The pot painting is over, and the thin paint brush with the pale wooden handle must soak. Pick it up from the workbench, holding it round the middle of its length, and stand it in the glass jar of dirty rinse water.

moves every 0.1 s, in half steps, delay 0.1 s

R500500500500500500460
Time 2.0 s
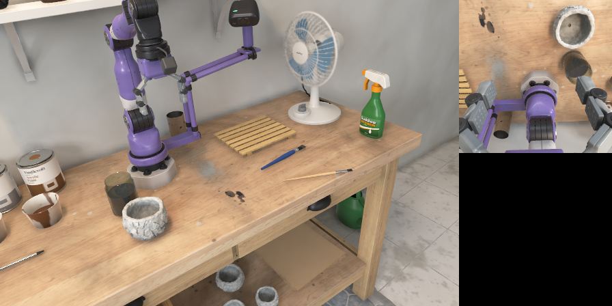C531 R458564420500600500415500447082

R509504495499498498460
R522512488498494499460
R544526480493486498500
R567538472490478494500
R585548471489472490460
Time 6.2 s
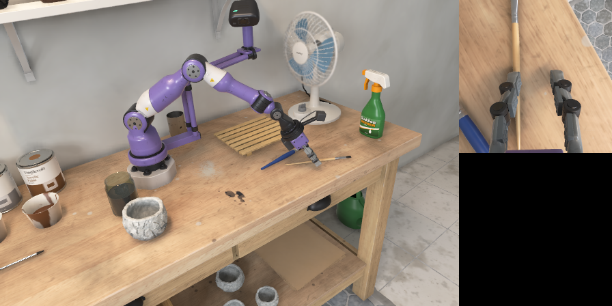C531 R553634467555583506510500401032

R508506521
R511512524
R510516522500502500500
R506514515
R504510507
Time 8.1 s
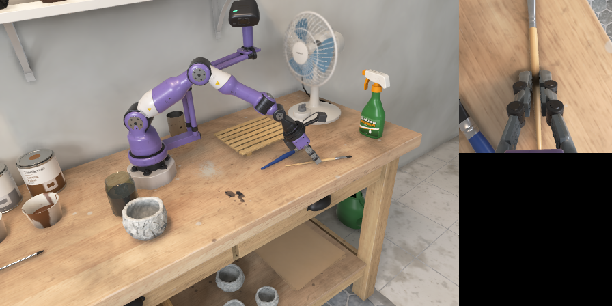C531 R556638473556583505509500400007

R480470489496502499500
R462452481492504502500
R443436474489506505500
R423432469489504511500
R410436466488504518500
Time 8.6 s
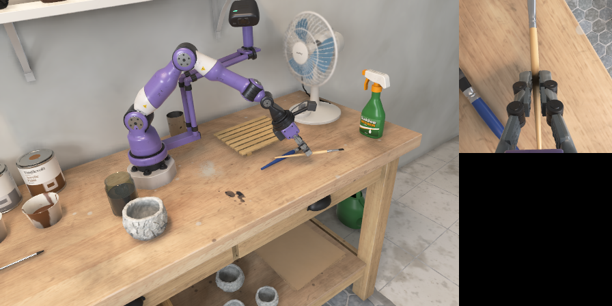C531 R545626468555584498506493400007

R403444464487502522500
R398450459488502526500
R395456455489502530500
R393460456492502531500
R391462455492502531500
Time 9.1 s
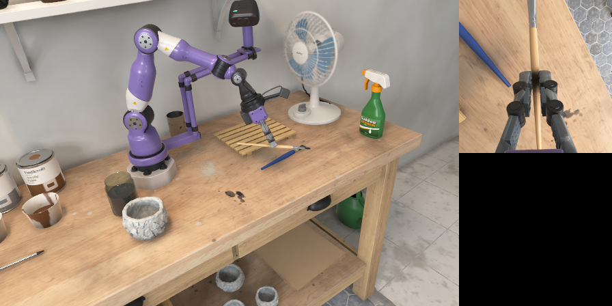C531 R517611457536593488506485401007

R390464453492502531500
R390466453494504531500
R390468453496504530500
R389468457499506529500
R386470460501508529500
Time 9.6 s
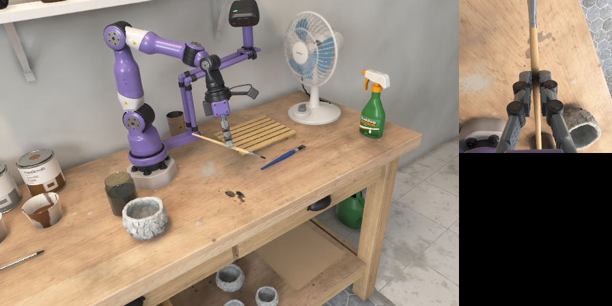C531 R487601445510598483508482402007

R383472465503508526500
R384474469504510522500
R384478475505512519500
R383482479507512517500
R384484483507514513500
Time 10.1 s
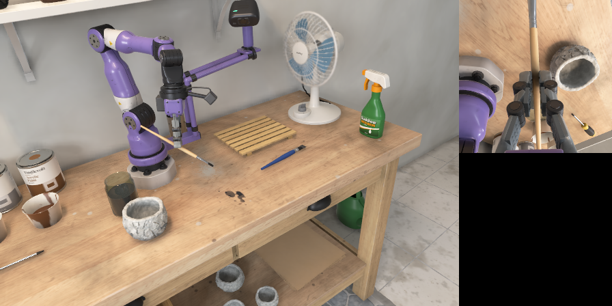C531 R455594436491599488502488401007

R384488485505516511500
R385490489501516512500
R384490493500516515500
R386488499503516518500
R389486505504514522500
